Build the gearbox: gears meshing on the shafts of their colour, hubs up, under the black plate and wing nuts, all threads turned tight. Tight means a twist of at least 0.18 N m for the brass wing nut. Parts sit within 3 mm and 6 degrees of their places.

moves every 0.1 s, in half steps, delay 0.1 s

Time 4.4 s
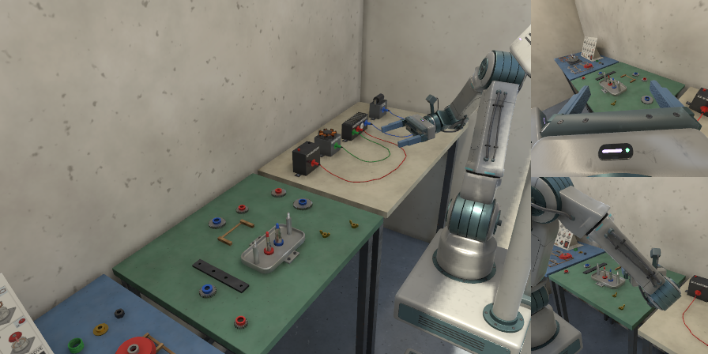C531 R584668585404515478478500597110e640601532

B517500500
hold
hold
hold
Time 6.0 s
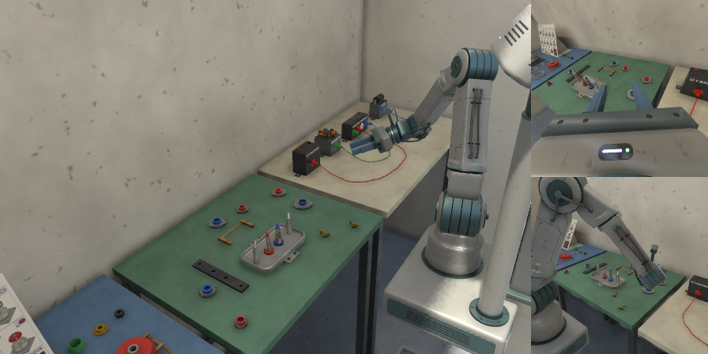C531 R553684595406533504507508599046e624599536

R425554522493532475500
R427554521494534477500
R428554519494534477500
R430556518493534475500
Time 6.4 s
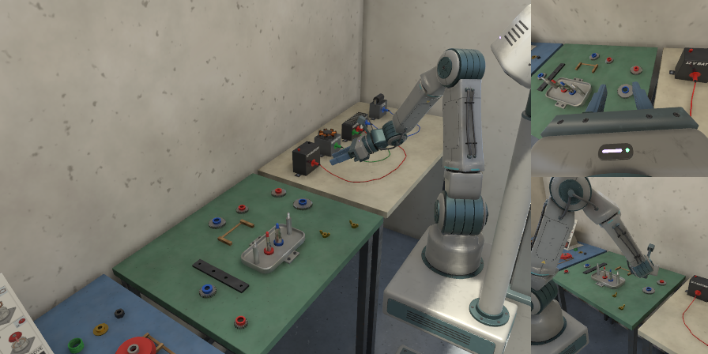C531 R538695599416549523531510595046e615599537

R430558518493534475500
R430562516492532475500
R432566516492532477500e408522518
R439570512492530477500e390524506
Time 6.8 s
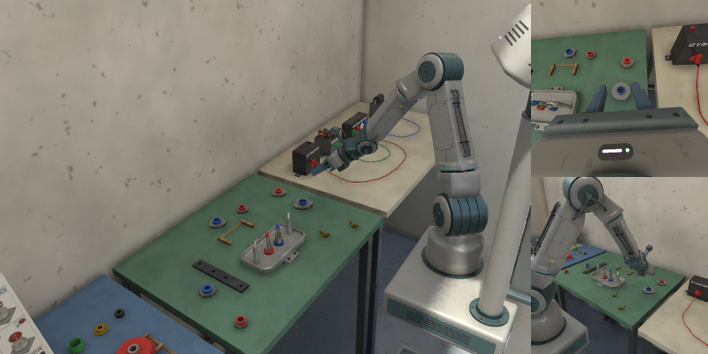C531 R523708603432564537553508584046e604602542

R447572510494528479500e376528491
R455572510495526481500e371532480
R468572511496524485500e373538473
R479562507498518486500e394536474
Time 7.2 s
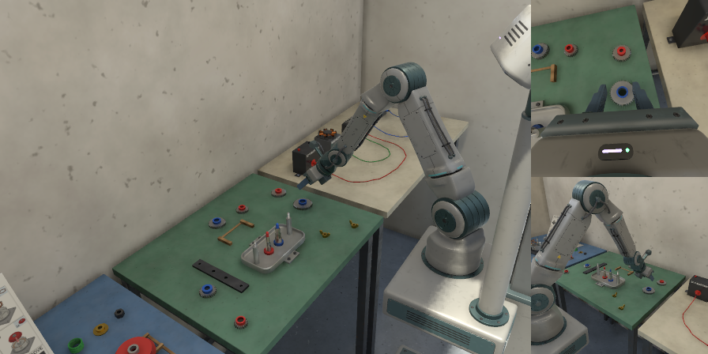C531 R513723606450574545569503572046e580607542

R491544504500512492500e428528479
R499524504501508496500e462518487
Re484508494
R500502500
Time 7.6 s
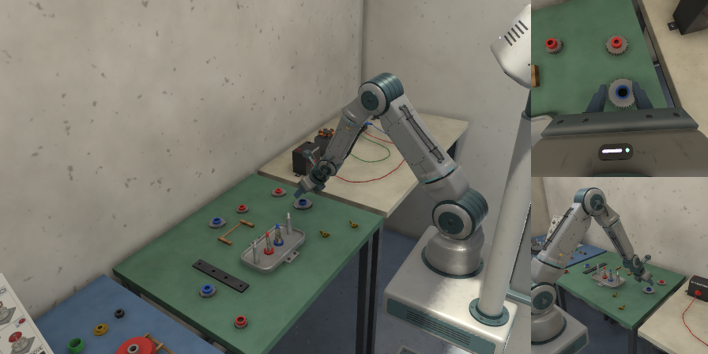C531 R511731606457576548575500566046e564613538

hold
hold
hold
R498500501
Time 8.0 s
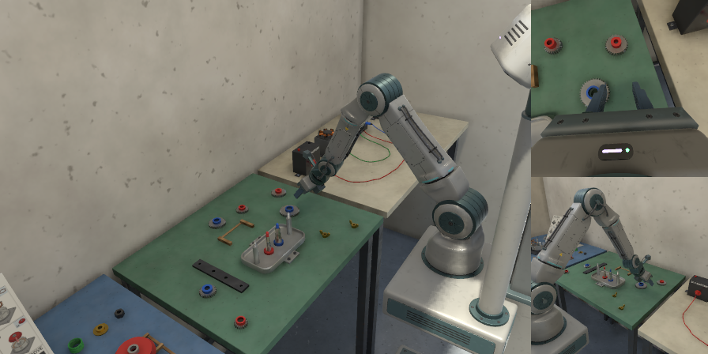C531 R511731606458576548575500566046e564613537

R491506496
R483514492498498501500e480512495
R481524490
R484532494
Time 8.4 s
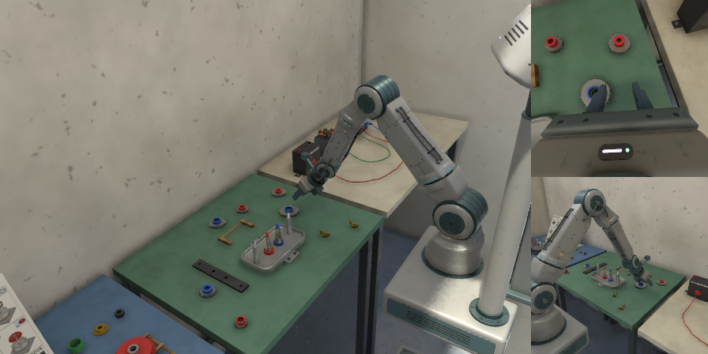C531 R508733605457577547574500567046e562615537

R491534496e461526494
R496532499e463524491
R499522498e473518493
R502512499e486510495
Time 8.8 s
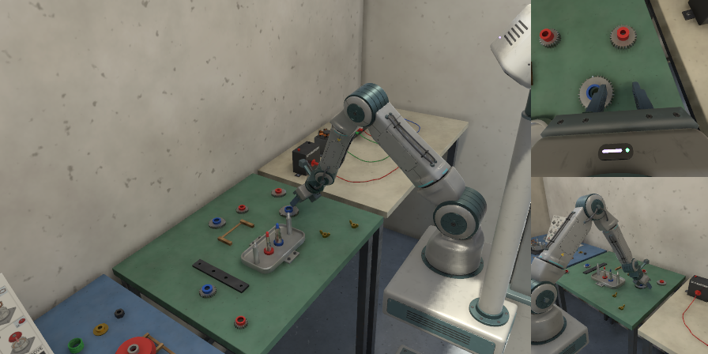C531 R506739605457577547574500567046e555620536

hold
hold
R500500500
R500500500499500498460
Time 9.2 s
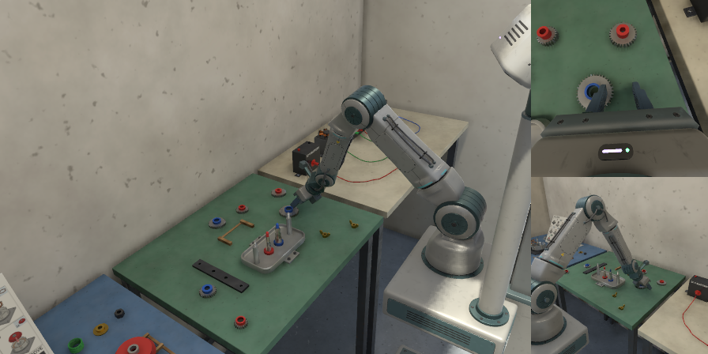C531 R507740605457577547574501567046e553621535

R500500500499500498460
R500500500500500500468
R500500500
hold
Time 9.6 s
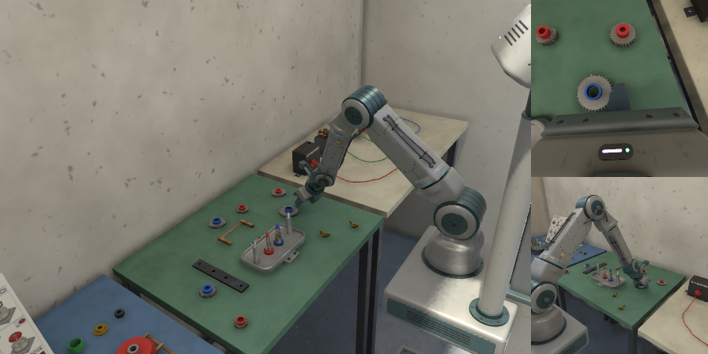C531 R507740605457577547574500567000e553621535

hold
R500500500500500500540
R500500500500500500540
R500500500500500500530
hold
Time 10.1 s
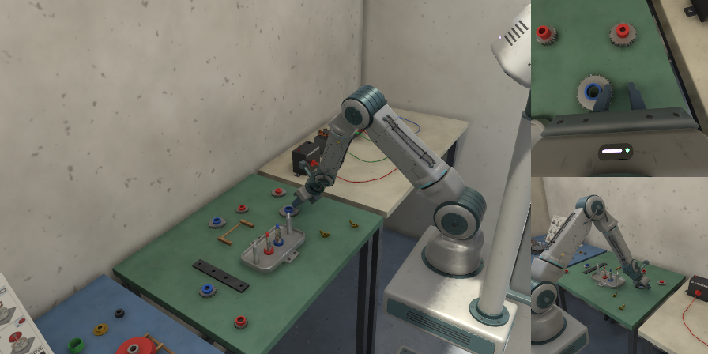C531 R507740605457577547574500567040e553621535

R500494500
R500486500
R500474500e509484487
R501462502e511478480
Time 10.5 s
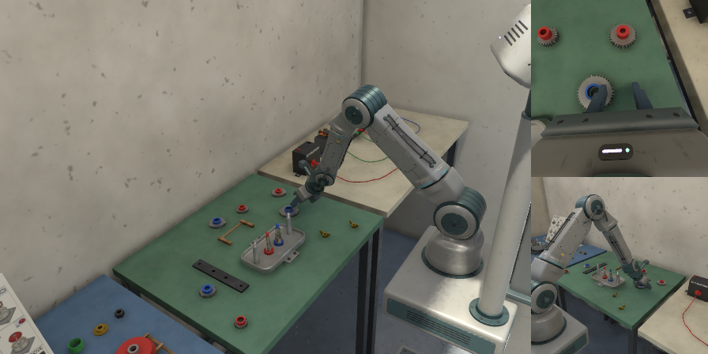C531 R506739605457577547574500567046e554620535

R500462500
R501470502
R501484502
hold
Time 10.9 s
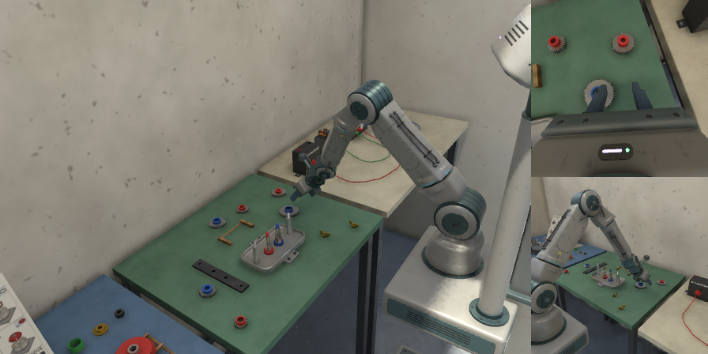C531 R507732605457577547574500567046e556616532

R500498500
hold
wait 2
R494500493
R486498487500498500500e487500481
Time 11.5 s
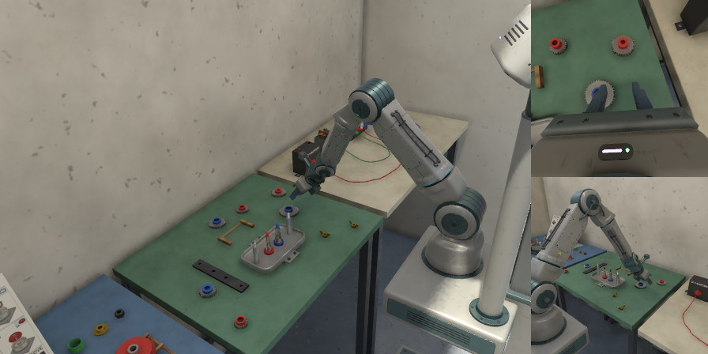C531 R506731605457577547574500567046e557615532

R475494474502492499500e485500473
R466492463502488499500e490496476
R466492465500488500500e493496481
R472496472500492500500e493498487
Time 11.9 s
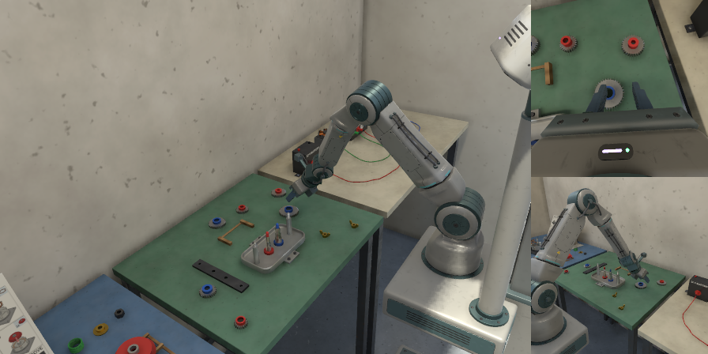C531 R502730600455577546571500570046e555615528

R483506482500494500500e492504494
R494512491500496500500
R499510498
hold
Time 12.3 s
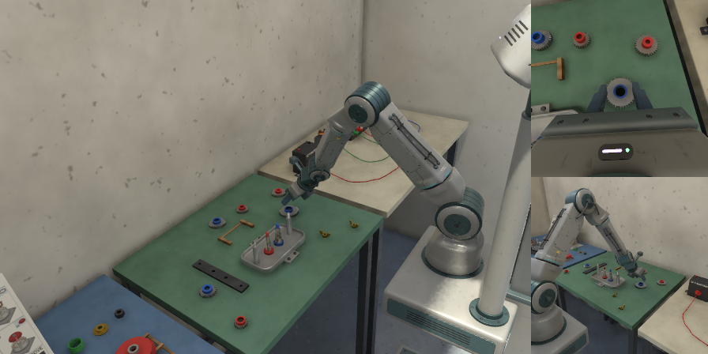C531 R498731596453577543567500574046e553615526

hold
hold
hold
R497508503
R495516503
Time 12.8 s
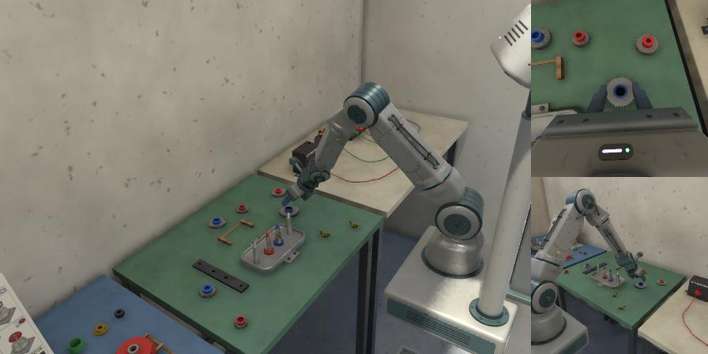C531 R498731596453577543567500574046e553616526

R493528504
R495532503500498500500
R497530503
R499524504
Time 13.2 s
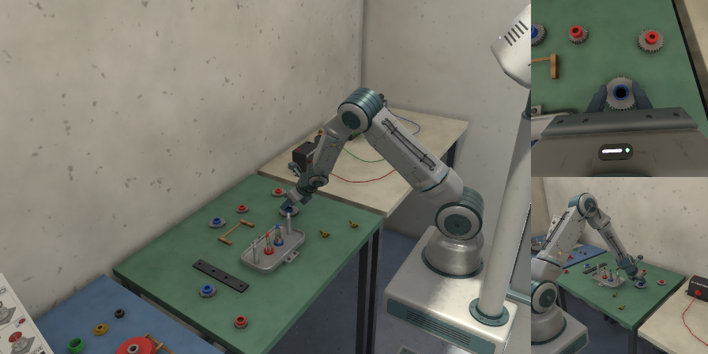C531 R496737596452577543567500575046e549620527

R500514500
R502508499
hold
hold
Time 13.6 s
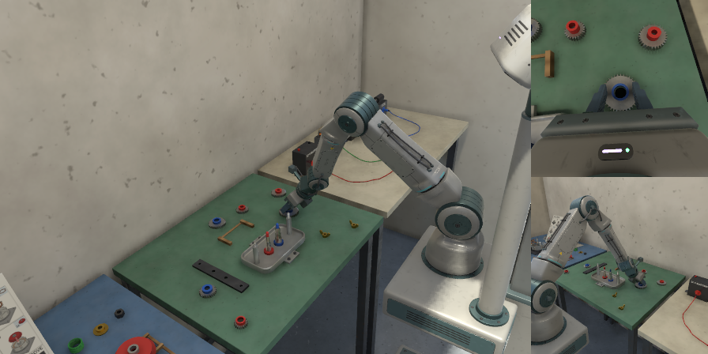C531 R496740597452577543567500575046e547622528

R500500500500500500460
R500500500500500500460
R500500500500500500460
hold
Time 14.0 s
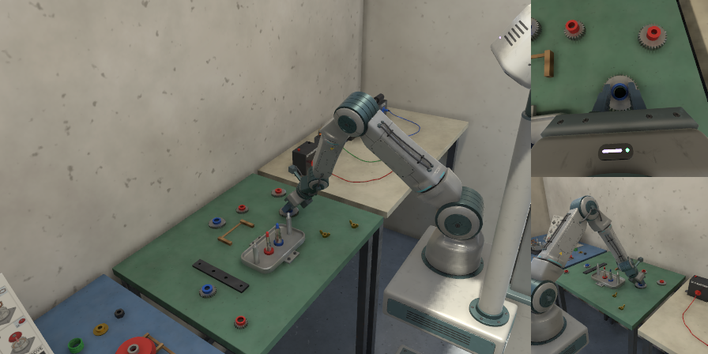C531 R496740597452577543567500575032e547622528

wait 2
R498486501
R497470497500498500500
R494442485501494502500
R494422469501490502500
R485414444500486500500
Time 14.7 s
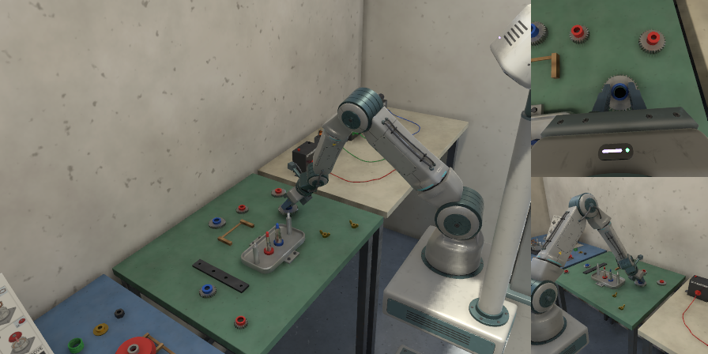C531 R496735596452577542565500576032e551618527

R480420425500484500500
R475432411500482500500
R473442404500480500500
R471452398500480500500
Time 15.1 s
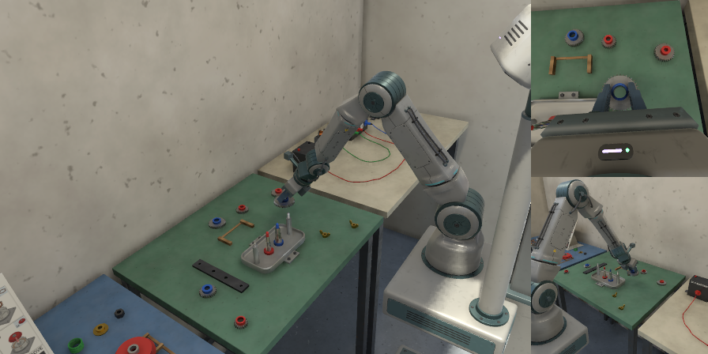C531 R492718581447577536557500582032e563606520

R471458396501480502500
R472466394500482500500
R473476397500484500500
R477494413500486500500
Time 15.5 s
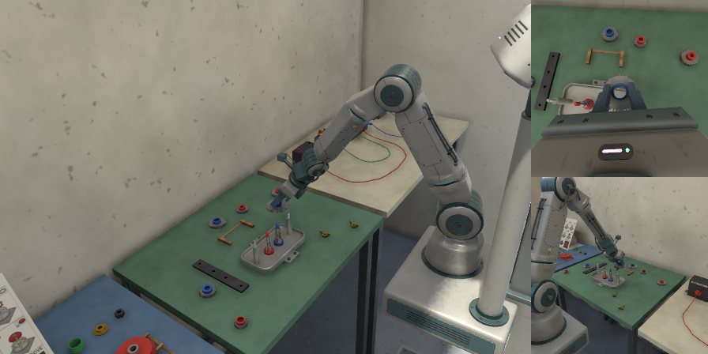C531 R486710560443577529545500589032e569600511

R482512432500490500500
R489522459500494500500
R495522483500496500500
R499514496
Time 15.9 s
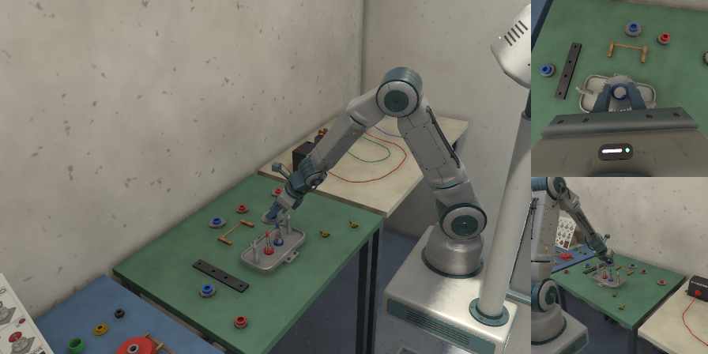C531 R482711545441577524538500593032e567600502

hold
R502498499
hold
hold
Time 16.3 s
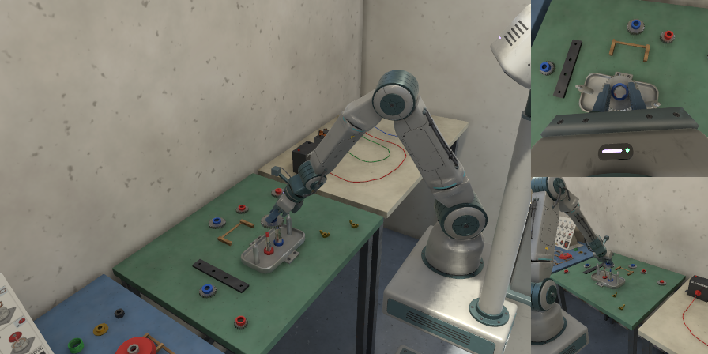C531 R482713544441577524537500593032e565601502

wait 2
R508504506
R513510511
R518516514
R518522514e488508511
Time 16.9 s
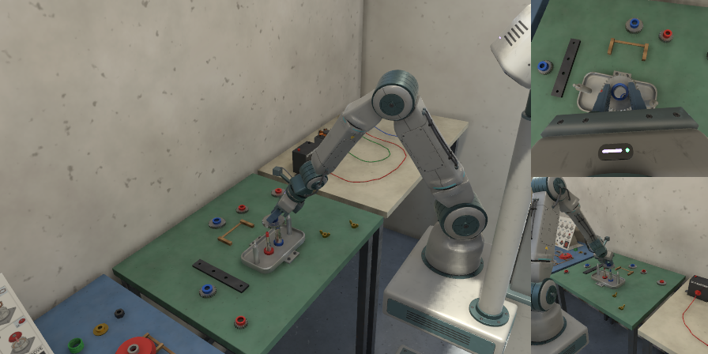C531 R483714546441577524537500593032e565601502

R513532509e479514506
R505538505e467520498
R502544499e459526492
R501544498e459528492
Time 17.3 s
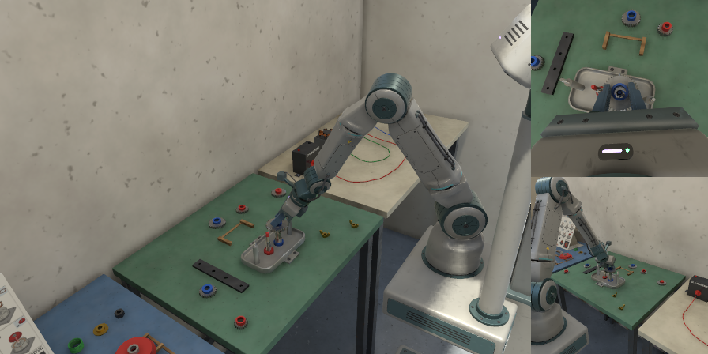C531 R485721548441577524537500593032e560604503

R502542499e463528493
R501536498e468526496
R502528499498500501500e474520496
R502522499e481516497
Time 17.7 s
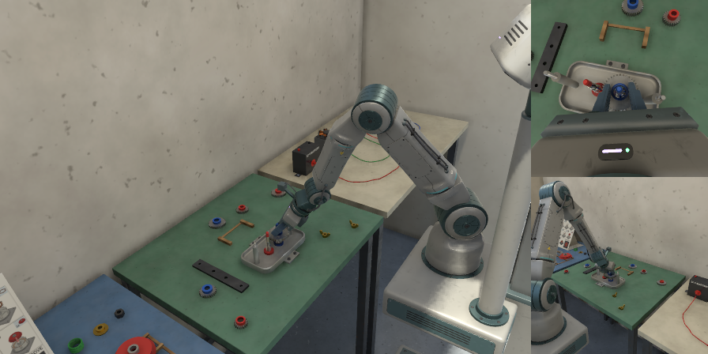C531 R485729547441577524537499593032e552609501

R500518500e483514498
R502518499e485514498
R500514500e487512499
R502510499e492508500
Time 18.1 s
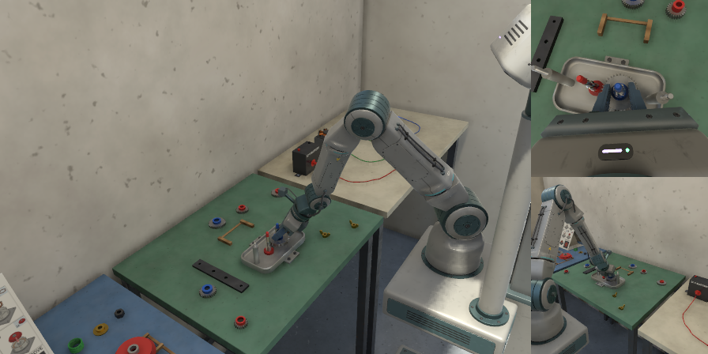C531 R485734548440577523537500593032e548613501

Re496504501
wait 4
R500498500500500500500
hold
hold
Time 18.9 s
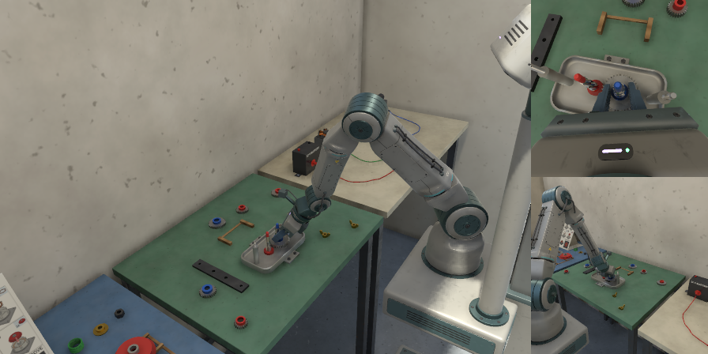C531 R485735548440577524537500593032e547614500

hold
R500500500500500500510
hold
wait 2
R504496499
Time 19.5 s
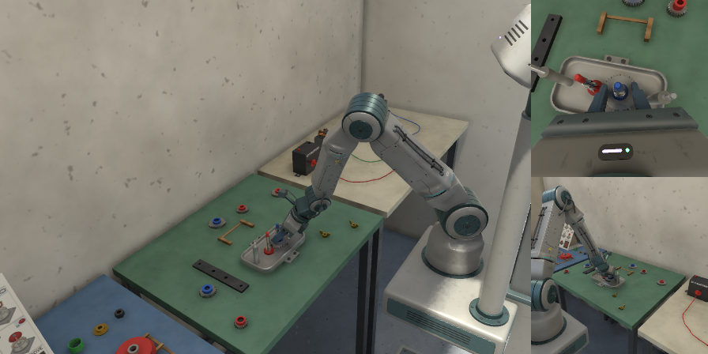C531 R485735548440577524537500593042e547614501

R511490495
R524478488501498502500
R540462477501492502500
R542454464500490500500
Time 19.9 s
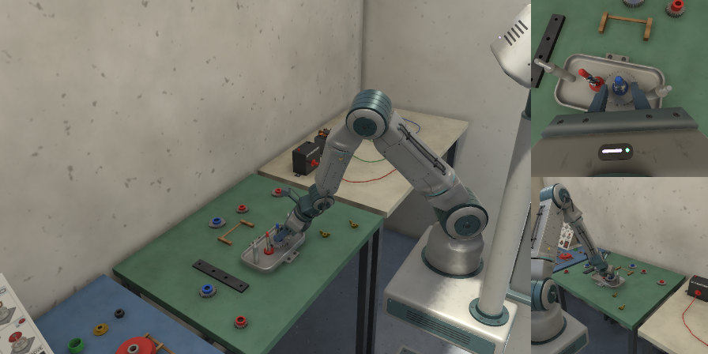C531 R489732546439576523536500593042e549611500

R528460449500488500500
R503474433500488500500
R478490417500484500500
R461498407499482498500e496502453
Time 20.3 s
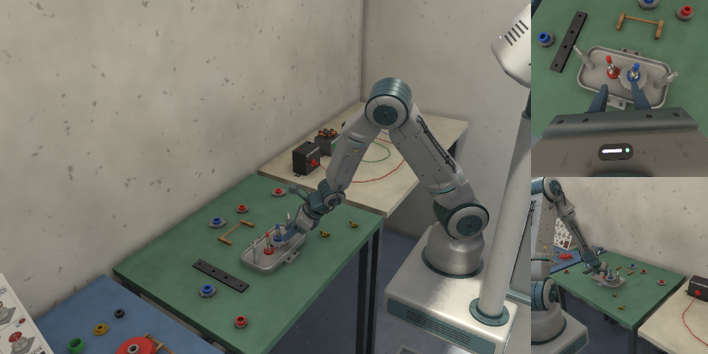C531 R492725534437576518528500596042e560604496

R453502401499480498500e491508449
R450504397500480500500e489512449
R452504397500480500500e489514449
R450502397498478501500e490514455
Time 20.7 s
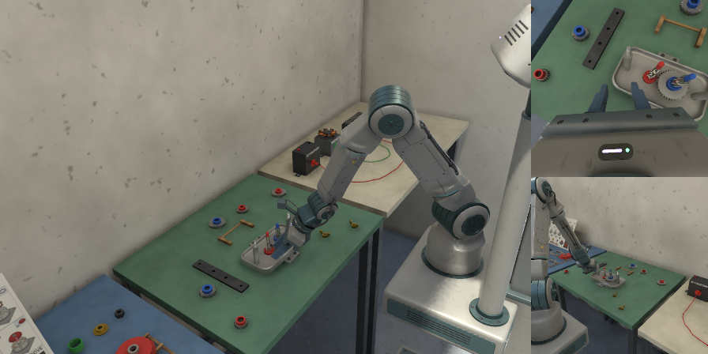C531 R483725513436576509514500599042e558605486

R453504399498478501500e488514464
R453506399500478500500e488514470
R453504399500480500500e487516472
R453506399500480500500e485518475
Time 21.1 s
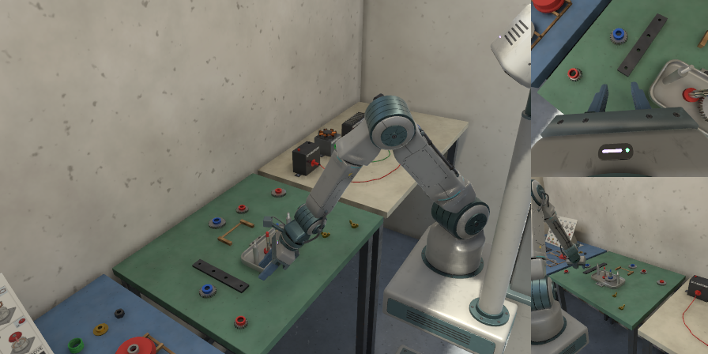C531 R473726492436577499498500600042e556608477

R453508399500480500500e481520476
R457512406500482500500e479524476
R462512417499486502500e480524478
R471512435499490502500e481522482
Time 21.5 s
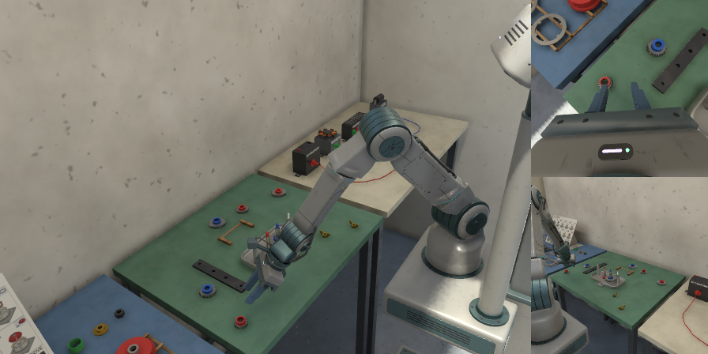C531 R463728471437577490485500599042e552612472

R481512459500494500500e484516488
R491512480500496500500e489512490
Re495508495
hold
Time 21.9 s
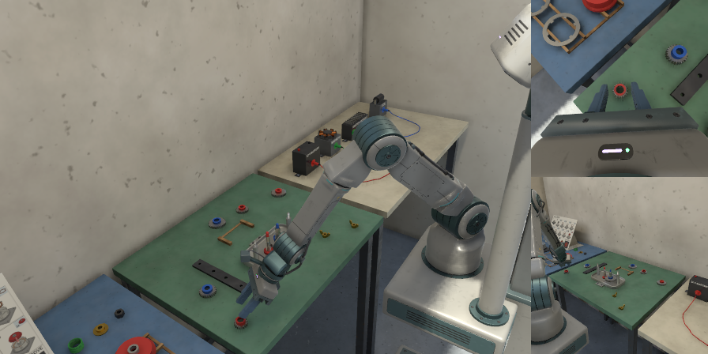C531 R459731464437576488481500598042e549616469

hold
hold
R500500500
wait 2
R496508499
R491516498
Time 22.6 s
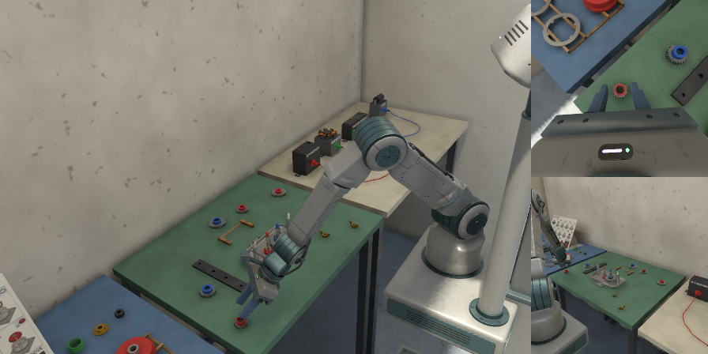C531 R459731464437576487481500598042e549616469

R489528499499500498500
R489534499
R492532500
R496524499
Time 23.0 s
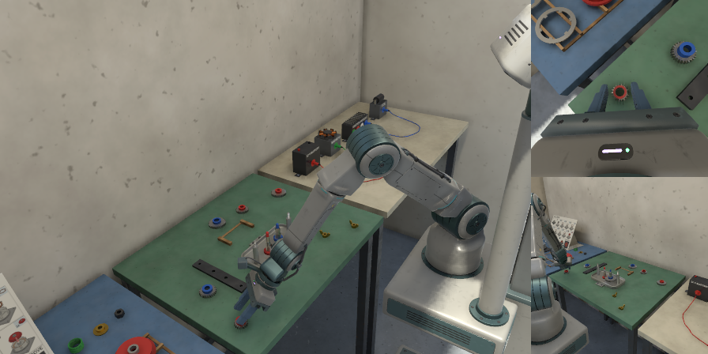C531 R457737463437577487481501598042e546620468

R500516500e496514476
hold
R500504500
R501500502
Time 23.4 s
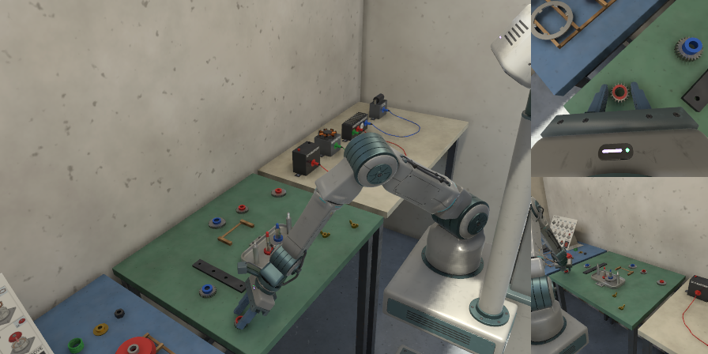C531 R457740463437577487480501598042e544623464

hold
R502500499500502500460
R500500500
R500500500
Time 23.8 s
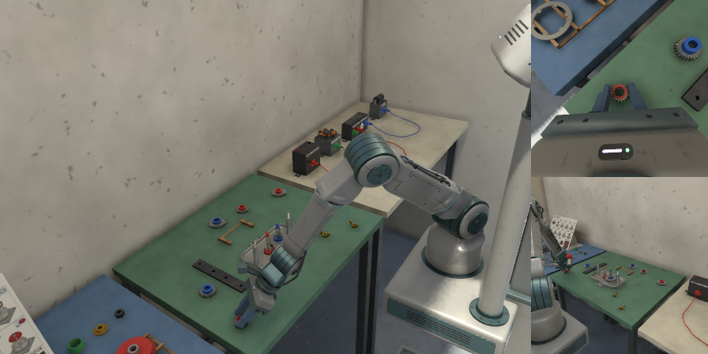C531 R457740463437577488481501598026e544623464

hold
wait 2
R501486502
R502470508500502500500
R508450529500510500500
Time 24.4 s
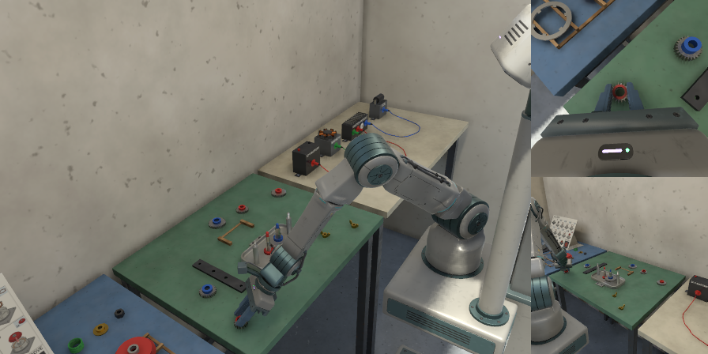C531 R457739463437577488481501598026e544623464

R515440556500516500500
R519438582500522500500
R524446599502526499500
R527454605502530499500e536466518
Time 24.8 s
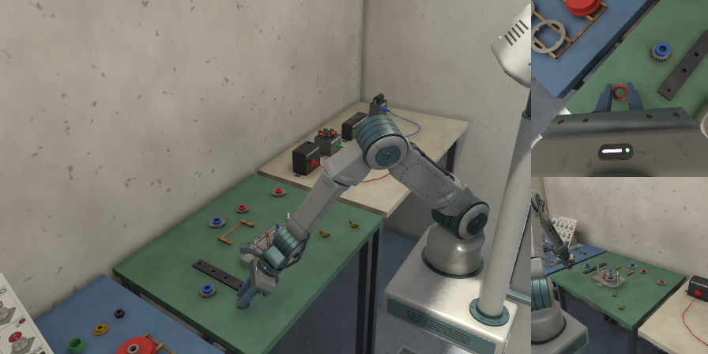C531 R459728474436577494492501600026e551614470

R528458606502532499500
R528462608500532500500
R529466612500532500500
R529468612500530500500
